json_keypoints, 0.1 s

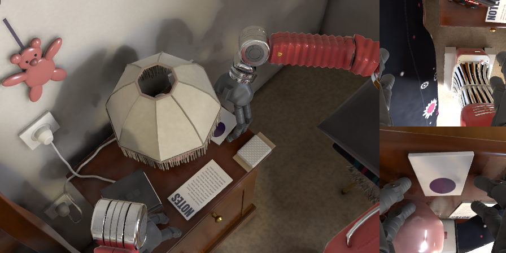R 679 -89 692, -9 58 -81, -99 -14 1, 76, tips 18 -46 146, 18 46 146, -18 46 146, -18 -46 146. L 522 268 909, 0 0 -100, 0 -100 0, 126, tips 18 74 147, 18 -74 147, -18 -74 147, -18 74 147. Camera 275 285 1941, 33 -23 -91, -69 -72 -6
{"right": {"points": [689.4, -158.5, 789.1, 726.5, -82.5, 691.4, 631.6, -95.8, 692.0], "thumb": [18.4, -46.1, 146.4], "index": [18.4, 45.8, 146.2], "middle": [-18.4, 46.1, 146.5], "ring": [-18.4, -46.1, 146.3]}, "left": {"points": [522.0, 268.4, 1028.6, 521.7, 195.4, 908.6, 521.8, 341.5, 908.6], "thumb": [18.4, 74.0, 146.6], "index": [18.4, -74.0, 146.6], "middle": [-18.4, -74.0, 146.6], "ring": [-18.4, 74.1, 146.5]}}

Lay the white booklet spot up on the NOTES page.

{"right": {"points": [689.0, -158.6, 786.6, 721.6, -83.2, 689.1, 636.3, -95.1, 689.4], "thumb": [18.4, -40.1, 146.4], "index": [18.4, 39.8, 146.2], "middle": [-18.4, 40.1, 146.5], "ring": [-18.4, -40.1, 146.3]}, "left": {"points": [522.1, 268.4, 1028.6, 522.0, 195.3, 908.6, 522.0, 341.4, 908.6]}}
